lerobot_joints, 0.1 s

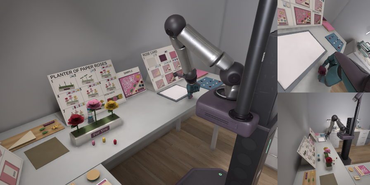R joints -29 53 -45 132 21 -7 55, 375 -166 25, 0 -2 -100, 28 -96 2, 16, tips 15 25 124, 15 70 125, 7 43 72, -9 40 64, -22 39 57. Torso joints 655. Base. Camera -281 906 645, 67 -60 -44, -68 -74 -2
{"j1.pos": -29.4, "j2.pos": 53.3, "j3.pos": -44.6, "j4.pos": 132.0, "j5.pos": 20.9, "j6.pos": -6.8, "j7.pos": 54.9, "grip.pos": 17, "thumb_x.pos": 15.0, "thumb_y.pos": 25.4, "thumb_z.pos": 124.5, "index_x.pos": 15.1, "index_y.pos": 70.0, "index_z.pos": 125.4, "middle_x.pos": 6.8, "middle_y.pos": 43.5, "middle_z.pos": 71.6, "ring_x.pos": -9.4, "ring_y.pos": 40.0, "ring_z.pos": 63.6, "little_x.pos": -21.5, "little_y.pos": 39.1, "little_z.pos": 57.3, "t1.pos": 654.9, "forward.pos": 0.0, "left.pos": 0.0, "turn_left.pos": 0.0}

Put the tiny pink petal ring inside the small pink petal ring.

{"j1.pos": -30.0, "j2.pos": 52.6, "j3.pos": -45.3, "j4.pos": 132.2, "j5.pos": 20.7, "j6.pos": -6.1, "j7.pos": 54.6, "grip.pos": 15, "thumb_x.pos": 15.0, "thumb_y.pos": 27.1, "thumb_z.pos": 124.3, "index_x.pos": 15.1, "index_y.pos": 68.9, "index_z.pos": 125.1, "middle_x.pos": 6.7, "middle_y.pos": 43.4, "middle_z.pos": 72.0, "ring_x.pos": -9.5, "ring_y.pos": 40.1, "ring_z.pos": 64.0, "little_x.pos": -21.3, "little_y.pos": 39.1, "little_z.pos": 57.8, "t1.pos": 654.9, "forward.pos": -0.1, "left.pos": 0.1, "turn_left.pos": 0.0}
